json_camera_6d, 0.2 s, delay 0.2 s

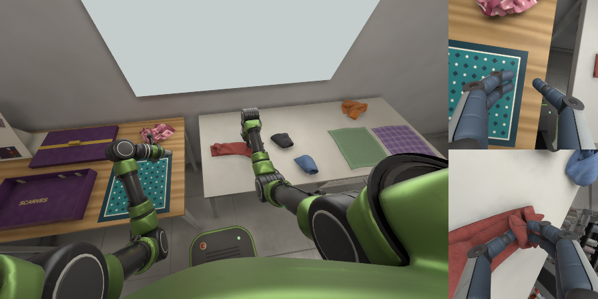R 192 5 894, 50 76 42, 59 6 -80, 12, tips 0 -15 143, 12 14 145, -12 14 145. L -306 32 761, -8 18 98, 98 -16 11, 30, tips 0 24 145, 12 -23 146, -12 -23 147. Base. Head -11 57. Camera 1589, 0 -54 -84
{"right": {"position": [0.192, 0.005, 0.894], "rotation": [0.632, -0.651, 0.421, 0.595, 0.059, -0.802], "gripper": 0.012, "thumb": [0.000, -0.015, 0.143], "index": [0.012, 0.014, 0.145], "middle": [-0.012, 0.014, 0.145]}, "left": {"position": [-0.306, 0.032, 0.761], "rotation": [-0.179, -0.971, 0.160, 0.981, -0.163, 0.109], "gripper": 0.030, "thumb": [0.000, 0.024, 0.145], "index": [0.012, -0.023, 0.146], "middle": [-0.012, -0.023, 0.147]}, "base": [0.000, 0.000, 0.000], "head": [-0.188, 0.996]}

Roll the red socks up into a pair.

{"right": {"position": [0.188, 0.002, 0.896], "rotation": [0.632, -0.651, 0.420, 0.630, 0.117, -0.767], "gripper": 0.031, "thumb": [0.000, -0.027, 0.145], "index": [0.012, 0.025, 0.147], "middle": [-0.012, 0.025, 0.147]}, "left": {"position": [-0.306, 0.032, 0.761], "rotation": [-0.179, -0.971, 0.160, 0.981, -0.163, 0.109], "gripper": 0.030, "thumb": [0.000, 0.024, 0.145], "index": [0.012, -0.023, 0.147], "middle": [-0.012, -0.023, 0.147]}, "base": [0.000, 0.000, 0.000], "head": [-0.188, 0.996]}
